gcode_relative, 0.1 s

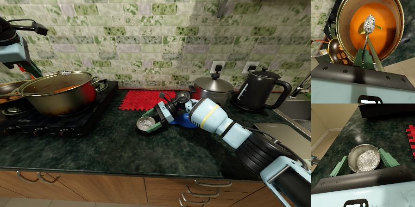R 575 61 41, -30 84 -46, 94 33 -1, 91. L 571 448 287, 40 26 -88, -70 -54 -47, 7. Camera 219 4 415, 81 3 -58, 4 -100 0

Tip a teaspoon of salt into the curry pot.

T1 G91 G1 X0.0 Y0.0 Z0.0 A0.0 B0.0 C0.0 S84.7
T2 G91 G1 X0.3 Y-0.1 Z2.5 A4.0 B-0.2 C-0.6 S4.1
